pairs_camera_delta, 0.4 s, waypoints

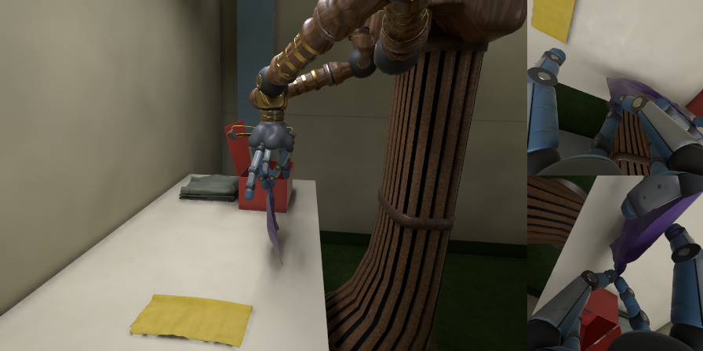R 36 -12 1141, -2 96 27, -95 -10 28, 0, tips 0 -8 180, 116 0 177, 0 10 179, -115 0 177. L 18 23 936, -1 96 27, -88 -14 45, 0, tips 0 12 183, 116 0 177, -7 1 178, -115 0 177. Base. Camera 534, 2 -96 -27

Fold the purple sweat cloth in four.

R: position x=-22 y=+13 z=+6 rotation rx=-0.1 ry=+0.0 rz=+0.0 thumb thumb_x=+0 thumb_y=+24 thumb_z=-16 middle middle_x=+0 middle_y=-33 middle_z=-23 | L: position x=-23 y=+15 z=+6 rotation rx=+0.0 ry=+0.1 rz=-0.1 thumb thumb_x=+0 thumb_y=-31 thumb_z=-20 middle middle_x=+8 middle_y=+31 middle_z=-22 | base forward=+0 left=+0 turn_left=+0.0
